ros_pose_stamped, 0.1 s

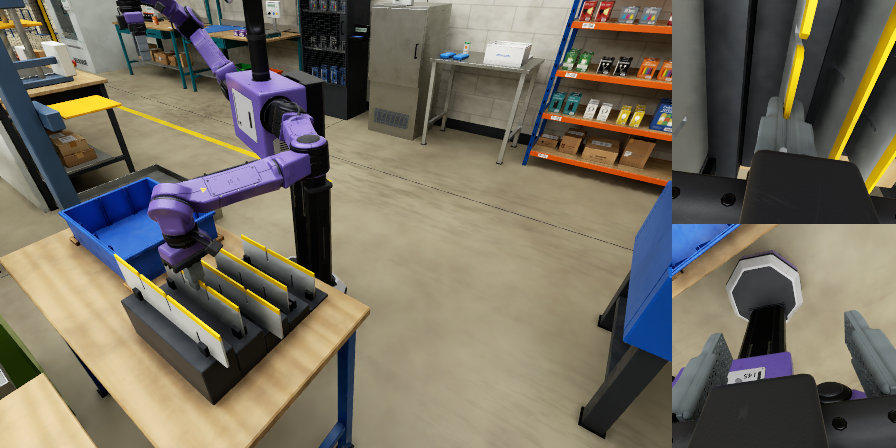R 378 -192 545, 0 0 -100, 0 -100 0, 94. L 482 571 183, 0 0 -100, -93 -36 0, 3. Base. Camera 525 1249 763, -43 -70 -57, -85 53 -1
right_pose: {position: {x: 0.3780, y: -0.1925, z: 0.5454}, orientation: {x: -1.000, y: -0.001, z: 0.000, w: 0.001}}
right_gripper: {position: 0.0940}
left_pose: {position: {x: 0.4817, y: 0.5706, z: 0.1827}, orientation: {x: 0.823, y: -0.568, z: -0.001, w: 0.001}}
left_gripper: {position: 0.0034}
base: {forward: 0.0000, left: 0.0000, turn_left: 0.000}

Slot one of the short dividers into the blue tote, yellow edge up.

right_pose: {position: {x: 0.3781, y: -0.1924, z: 0.5456}, orientation: {x: -1.000, y: -0.001, z: 0.000, w: 0.001}}
left_pose: {position: {x: 0.4821, y: 0.5704, z: 0.1920}, orientation: {x: 0.823, y: -0.568, z: -0.001, w: 0.000}}
left_gripper: {position: 0.0004}
